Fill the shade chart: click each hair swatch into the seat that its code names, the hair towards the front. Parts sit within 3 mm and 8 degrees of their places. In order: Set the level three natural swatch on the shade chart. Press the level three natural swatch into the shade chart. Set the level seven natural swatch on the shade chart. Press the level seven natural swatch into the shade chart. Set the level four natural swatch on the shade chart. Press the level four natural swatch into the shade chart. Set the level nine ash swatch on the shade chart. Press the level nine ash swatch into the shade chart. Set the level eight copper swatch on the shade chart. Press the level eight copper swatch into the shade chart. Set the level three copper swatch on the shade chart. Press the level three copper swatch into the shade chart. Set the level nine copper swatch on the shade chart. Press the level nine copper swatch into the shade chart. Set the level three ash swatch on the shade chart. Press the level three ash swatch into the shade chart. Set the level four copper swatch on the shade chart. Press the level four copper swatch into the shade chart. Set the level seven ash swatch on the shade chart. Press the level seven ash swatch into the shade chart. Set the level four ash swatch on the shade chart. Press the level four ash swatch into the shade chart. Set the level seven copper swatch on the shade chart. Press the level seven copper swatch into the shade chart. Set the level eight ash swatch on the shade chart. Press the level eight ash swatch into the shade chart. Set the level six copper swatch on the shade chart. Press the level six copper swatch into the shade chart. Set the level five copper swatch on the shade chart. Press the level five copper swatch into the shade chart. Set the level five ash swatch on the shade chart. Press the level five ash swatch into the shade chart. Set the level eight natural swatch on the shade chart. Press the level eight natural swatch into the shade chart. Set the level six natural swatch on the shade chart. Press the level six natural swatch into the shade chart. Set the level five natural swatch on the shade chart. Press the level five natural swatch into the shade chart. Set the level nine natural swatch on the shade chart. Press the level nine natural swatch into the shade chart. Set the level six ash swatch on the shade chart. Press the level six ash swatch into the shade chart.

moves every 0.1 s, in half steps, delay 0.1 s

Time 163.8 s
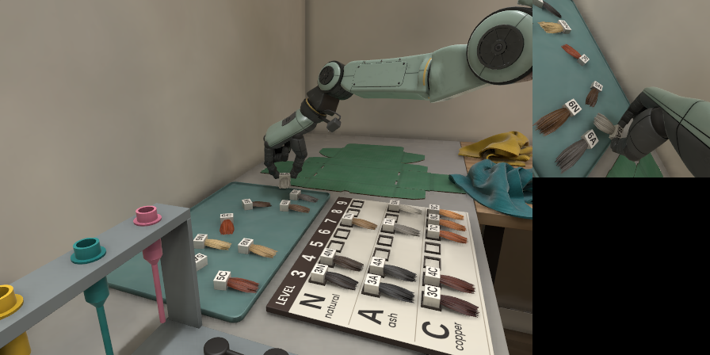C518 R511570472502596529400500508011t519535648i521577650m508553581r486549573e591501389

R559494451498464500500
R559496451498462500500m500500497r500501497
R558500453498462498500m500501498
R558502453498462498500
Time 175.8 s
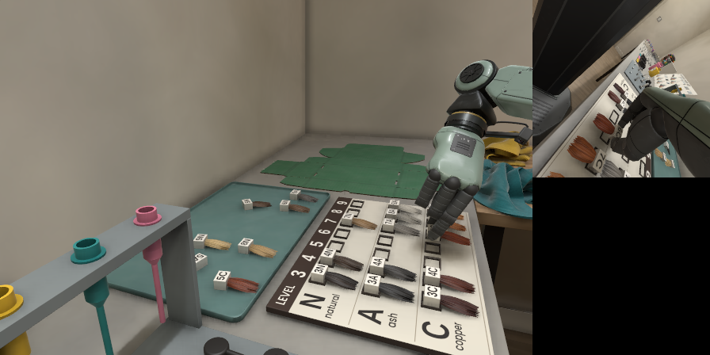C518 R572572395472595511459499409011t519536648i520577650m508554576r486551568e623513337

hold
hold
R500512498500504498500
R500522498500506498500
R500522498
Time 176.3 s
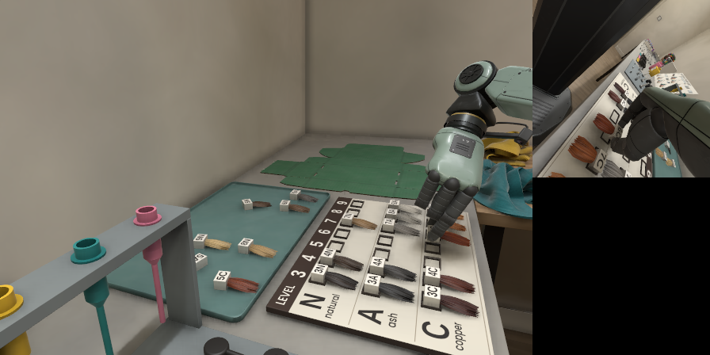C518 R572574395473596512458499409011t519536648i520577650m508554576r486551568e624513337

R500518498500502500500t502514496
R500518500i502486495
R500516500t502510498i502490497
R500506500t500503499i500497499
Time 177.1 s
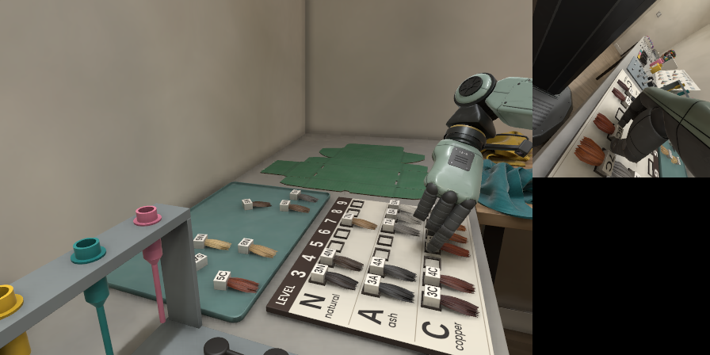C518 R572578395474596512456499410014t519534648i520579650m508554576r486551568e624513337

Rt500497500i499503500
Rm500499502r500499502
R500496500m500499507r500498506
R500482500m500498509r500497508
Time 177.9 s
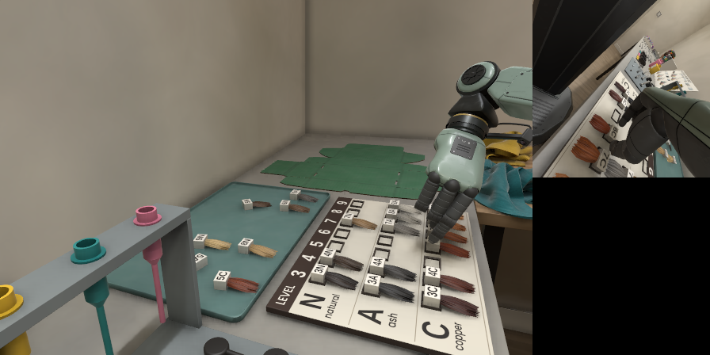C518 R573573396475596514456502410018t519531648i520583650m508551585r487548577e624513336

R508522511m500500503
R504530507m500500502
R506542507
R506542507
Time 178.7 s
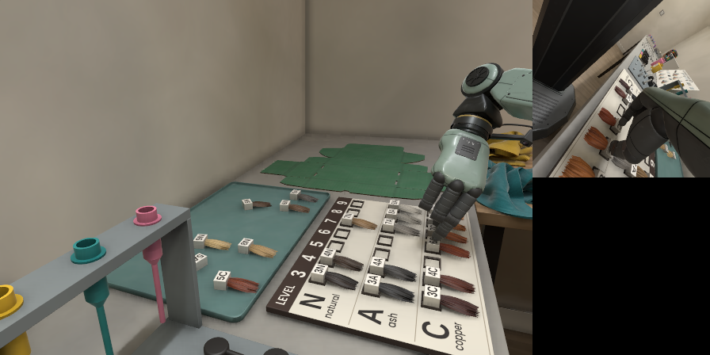C518 R576575400473595515456502410020t519530648i519585649m508553590r486548579e622513339

R500526500
R497504496i501493501
R489486494t500497500i500497500
R478474492507498494500
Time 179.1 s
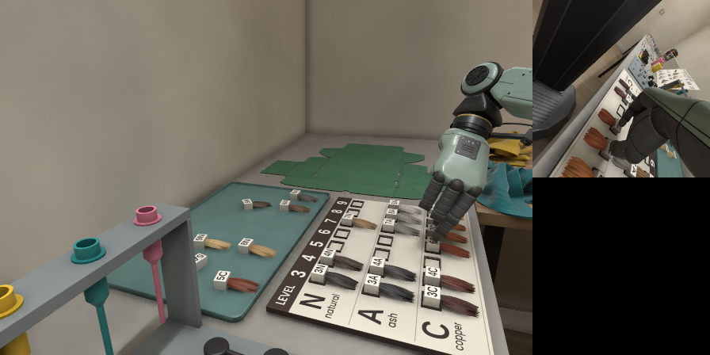C518 R576574399475595516456503410019t519530648i520583651m508553590r486548579e623513338

R456474487503494495500i499504499
R429484482499492496500
R408492482498492498500i499504500
R398496482496494499500i500502500
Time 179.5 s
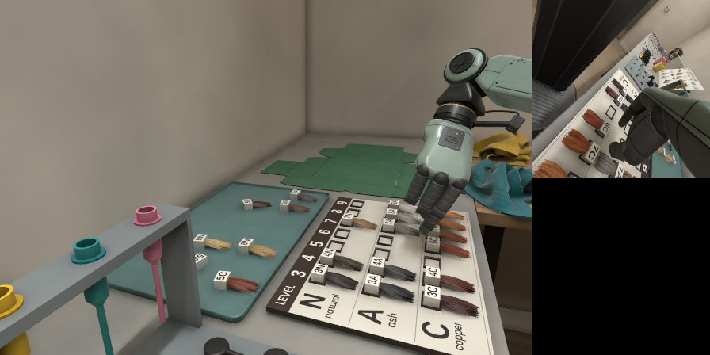C518 R566570397478596517459506409021t519528648i520583650m508553590r486548579e624513340

R395498479496494499500
R397500477496492499500
R397500477496492499500
R395500479494492499500
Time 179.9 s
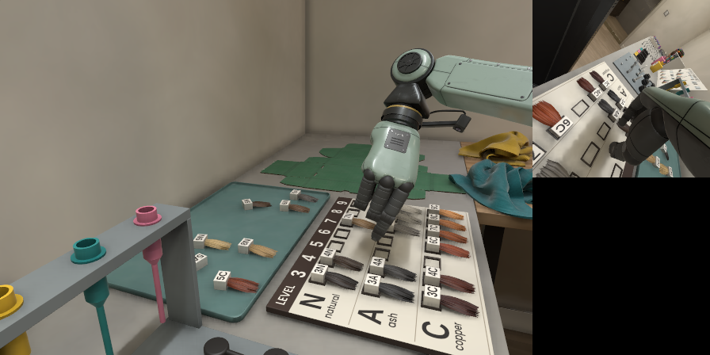C518 R544570392480597514464506407022t519528648i520585650m508553590r486548579e619514350

R394500479494492499500
R394500479496492499500
R395500479496492499500
R395500479496492499500
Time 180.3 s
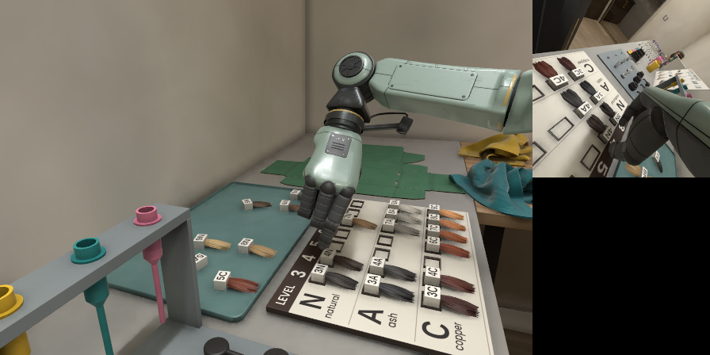C518 R521570387482598510470504405022t519528648i520585650m508553590r486548579e604512361

R395502479496494499500
R395504479496494499500
R402506480496494499500
R410508482496494499500
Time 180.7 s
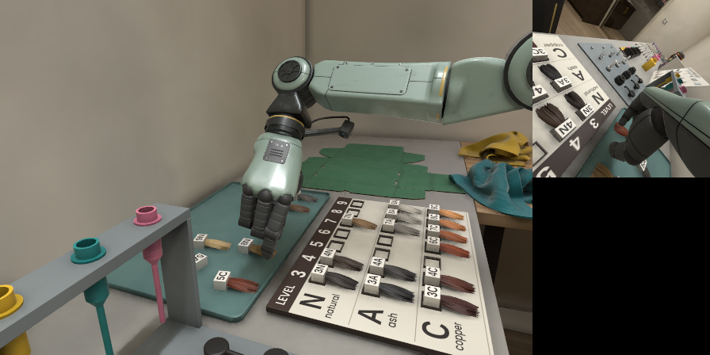C518 R498571382484598506476502403022t519528648i520585650m508553590r486548579e585506368

R423512485498494498500
R443518491498496500500
R466518495498498500500
R487510499
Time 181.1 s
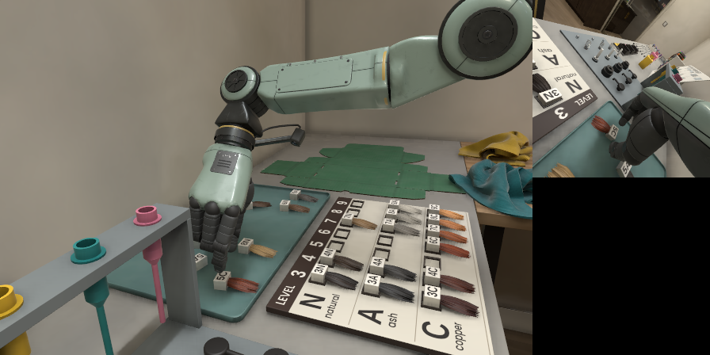C518 R482574379486599503480500402022t519528648i520585650m508553590r486548579e567496373

hold
hold
R500500500
hold
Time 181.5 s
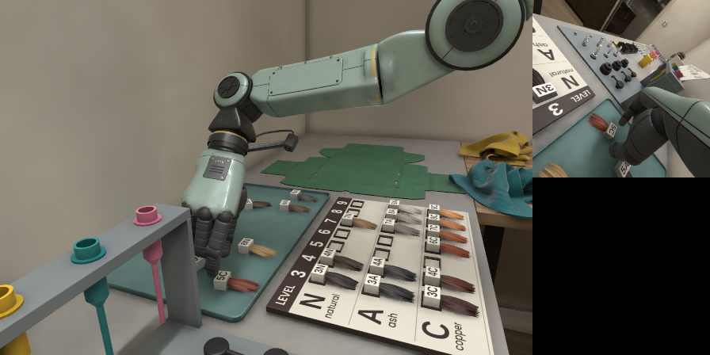C518 R480575378485599503480500402022t519528648i520585650m508553590r486548579e565494374

R502502498
R506508489500498500500
R509516484
R506522489
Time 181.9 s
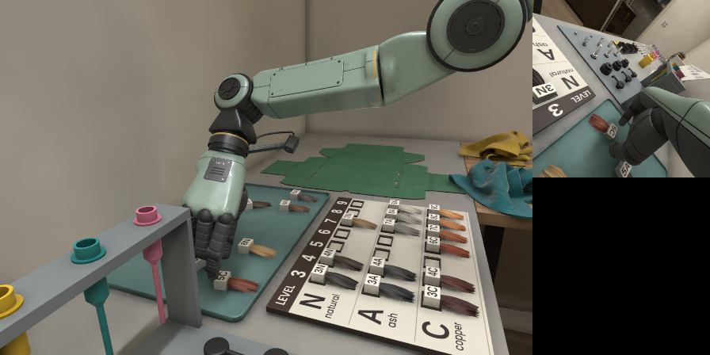C518 R480576377485599503481500402022t519528648i520585650m508553590r486548579e565495373

R501522494t500502500i500498500
R500514498t500506500i500495500
Rt500509500i500491500
Rt500511500i501489500
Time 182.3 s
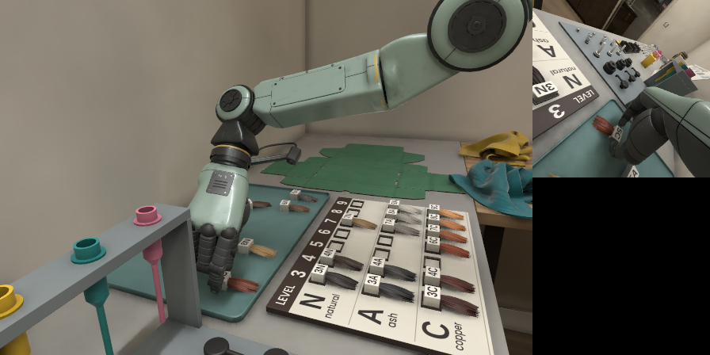C518 R481580375485599503481500402020t519529648i520583650m508553590r486548579e565494373

R502500500t500502500i500497500
Rt501507498i501493498m500500497r500501497
Rt502513496i502487495m500499496r500500496
Rt502515495i502486495
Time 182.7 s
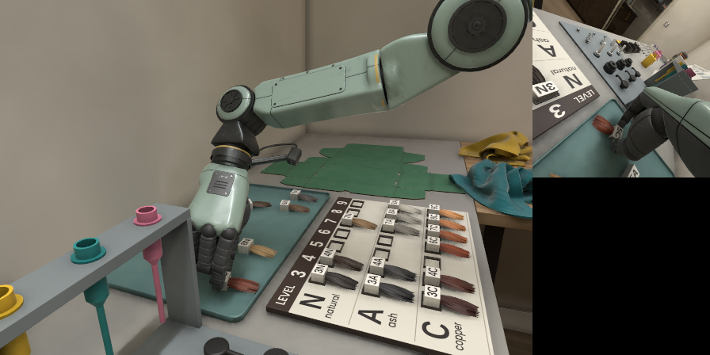C518 R481580375485599503481500402012t519534649i520578650m508553589r486548579e565495373

R500498500t502516496i503484496m500500496r500500497
R500484500m500500496r500500497
R502464500m500500496r500500497
R513452501500502500500m500500496r500501497
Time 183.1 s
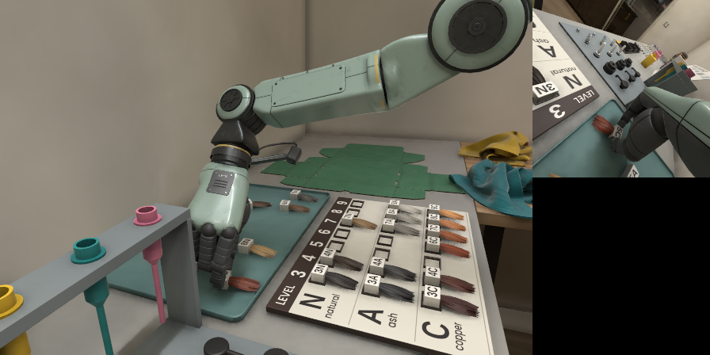C518 R481579376485599503481500402010t519536648i521577650m508552584r486549574e565495373

R531448504500504500500m500500496r500501497
R554458505500506500500
R581474508498508498500m500500497r500501497
R598488508498508498500
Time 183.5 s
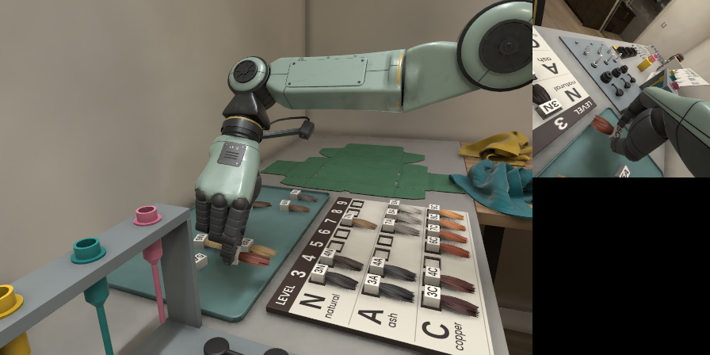C518 R487568376485599504478500402010t519536648i522577650m508552579r486549571e576501370

R604496509500506500500m500501498r500501498
R604500509500506500500
R602502509500508498500m500502498r500501499
R602502509500508498500
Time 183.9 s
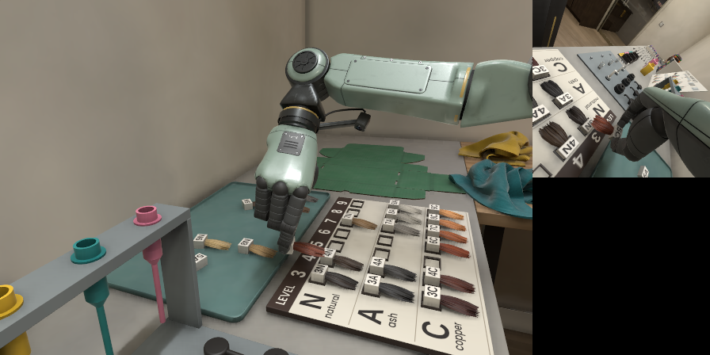C518 R509566378484599504473499404011t519536648i522577650m508553577r486551568e596510363

R604504509500506498500
R604504509500506498500
R604504509502508498500
R604506509502508498500
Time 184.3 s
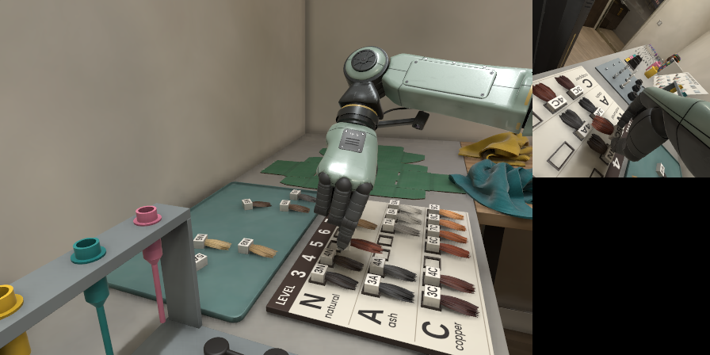C518 R532567380484599504468499405011t519536648i522577650m508555575r486551568e613513355

R604508509500506498500
R600510510500506498500
R592512509501506496500
R575518507501506496500
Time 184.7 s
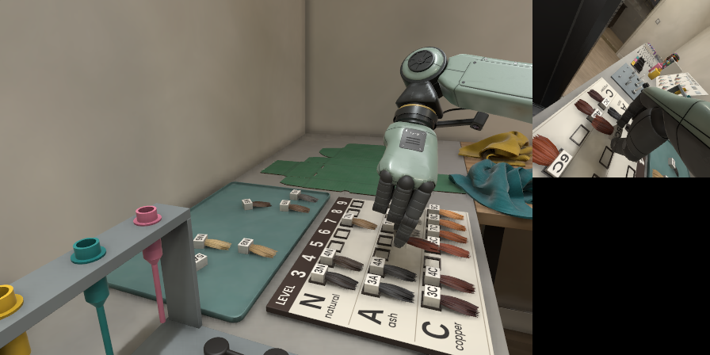C518 R554568382484599505463499407011t519536648i522577650m508555575r486551568e624513343

R550526504t503516496i501485495
R527522503500502498500
R511512502
hold
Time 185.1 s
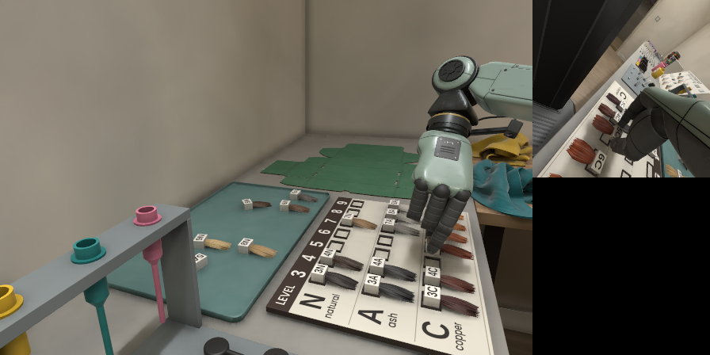C518 R566572383486599505460499408011t520535648i521577650m508555575r486551568e627512337

R500500500
hold
R500506498502500500500
R497518496
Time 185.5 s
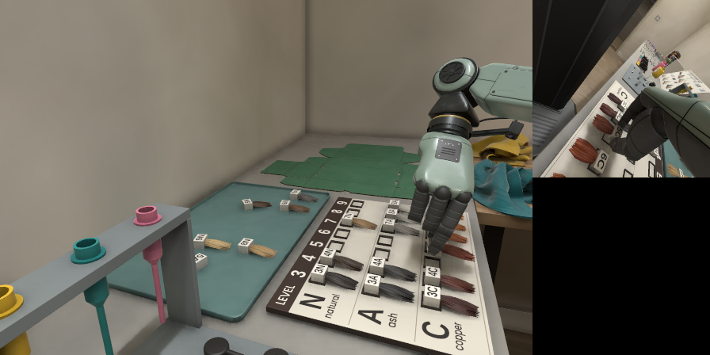C518 R566572383486599506460500408011t520536648i521577650m508555575r486551568e627512337

R497524496
R498520498
R500518498
R500518498
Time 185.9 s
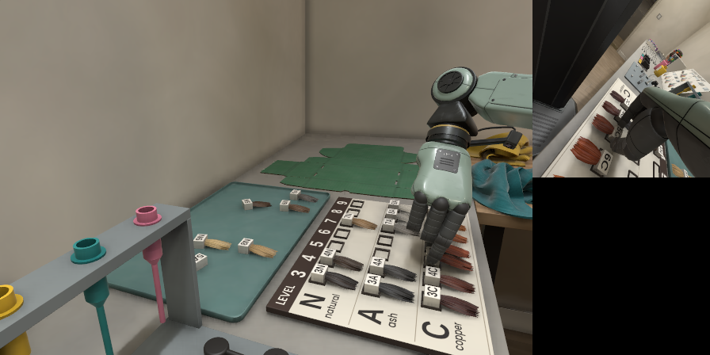C518 R566577383486599506460500408011t520536648i521577650m508555575r486551568e627512337

R500512500t501508498i501492498
R500504500t500501500i500500501
R500500500t500499500i500501500
Rt500499500i500501500
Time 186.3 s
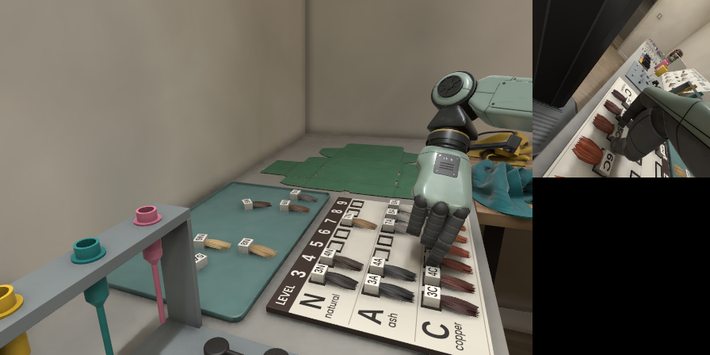C518 R566578383486599506460500408012t520535648i520578650m508555575r486551568e627512337

Rt500499500i500501499
Rt501499500i500501500
Rt501497500i500503500
Rt501496500
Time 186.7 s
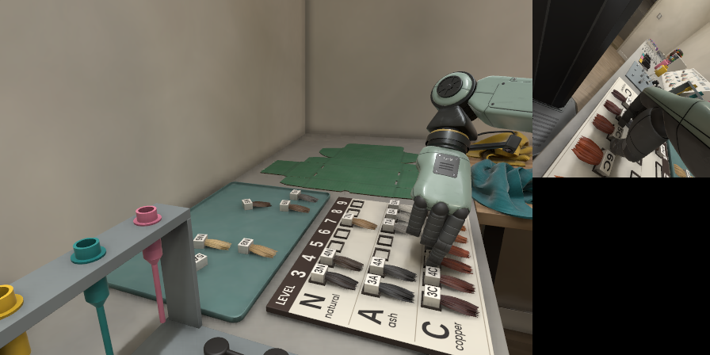C518 R566578383486599506460500408015t520533649i520580650m508554575r486551568e627512337

Rt500497500m500500502r500499501
Rt499499500m500499506r500498506
R500490500m500499507r500497507
R500472500m500499507r500499507
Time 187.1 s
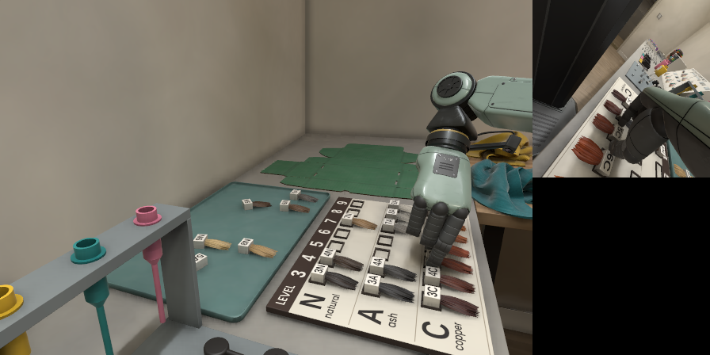C518 R566578383486599506460500408019t520530649i520582650m508554577r486550569e627512337

R508468509505500497500m500499506r500500505
R521482524513500493500m500498505r500500504
R524502528513500493500m500499504r500500503
R515518515m500500503
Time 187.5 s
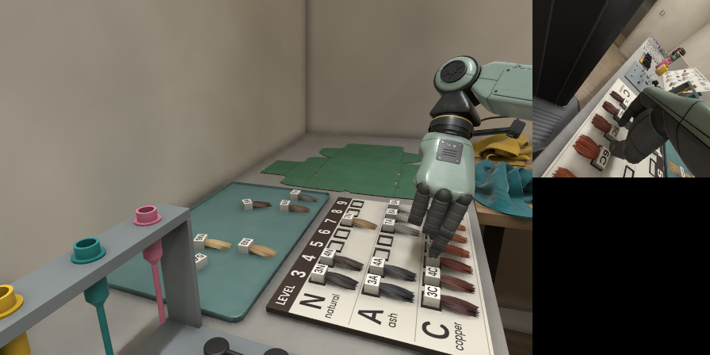C518 R568573385488599511460506409018t520530649i520582650m508552586r486549577e628512336

R506528507r500500501
R504538507m500501502
R504542507i500500501
R506542507r500500501
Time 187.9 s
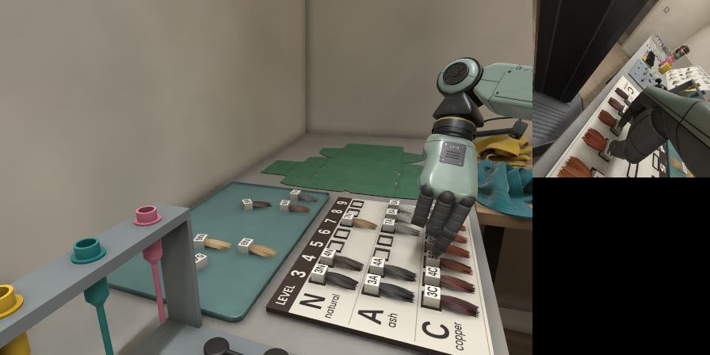C518 R570575387488599512460506408018t520530649i520582649m508552589r486549579e627512337

hold
R506540507507500494500
Ri500501502
hold
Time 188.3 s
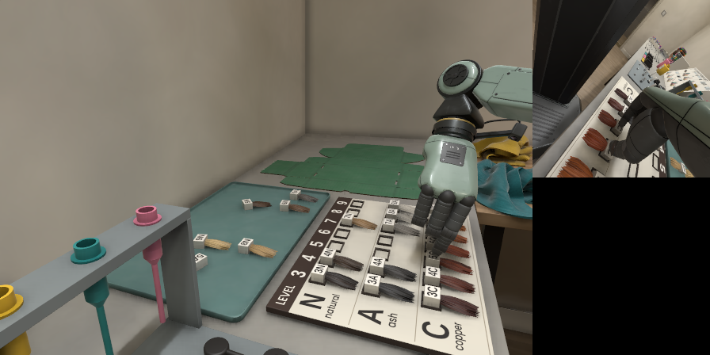C518 R570575388487599510460504408018t520530649i520582649m508553589r486549580e626512337

R502528502i500500502
R500504498
R489486496t500497500i500504502
R475474497505502497500
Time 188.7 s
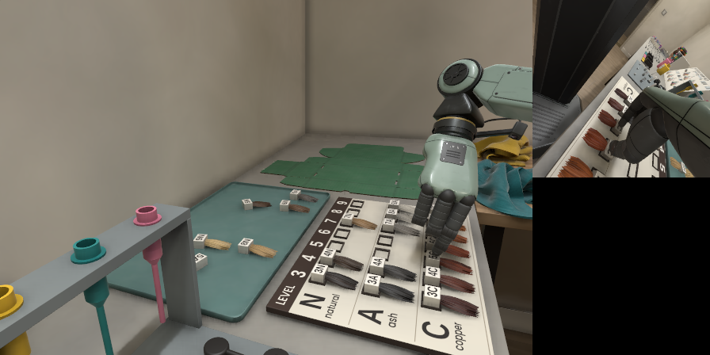C518 R570574388488599511460505409018t520530649i520582650m508553589r486549580e626513337

R453474500i500502500
R425484503500504500500i500500499
R403494506498506500500
R393498508498508502500
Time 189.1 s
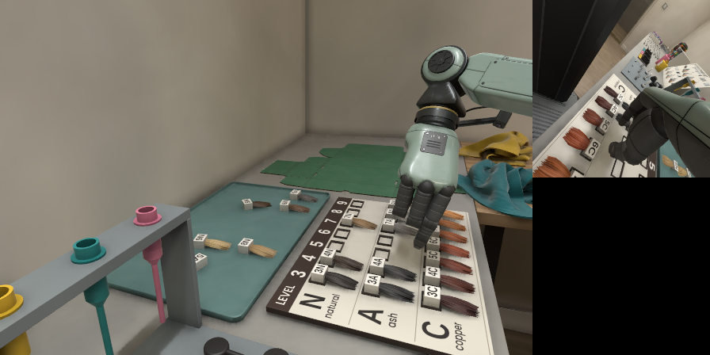C518 R560570387490599513458508409023t520527649i520585651m508553590r486549580e625513342

R391498508496508503500
R391498506497506505500
R391498506497506505500
R391500506497508505500
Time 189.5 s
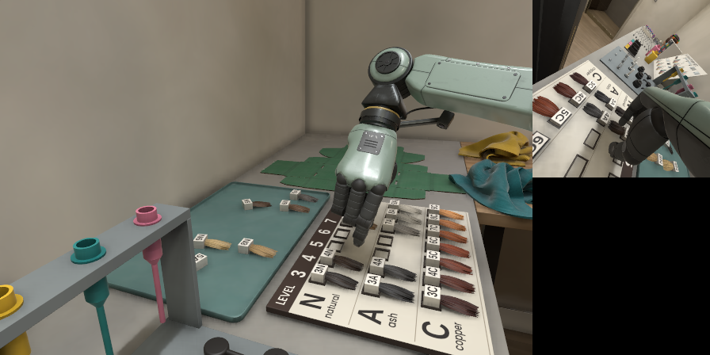C518 R536569389490599512454506412023t520527649i520585650m508553590r486549580e615513354

R389500507497508505500
R389500507496506503500
R391500508498506502500
R391502508499508504500
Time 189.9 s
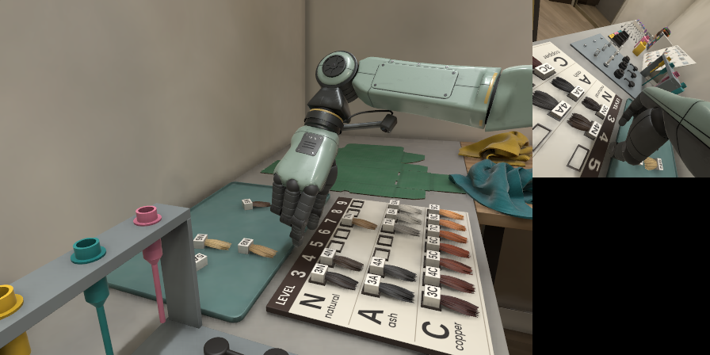C518 R512570390490599510449504414023t520527649i520585650m508553590r486549580e599511364

R391504506497508505500
R391504506497506505500
R397506507499506504500
R407508507498506502500
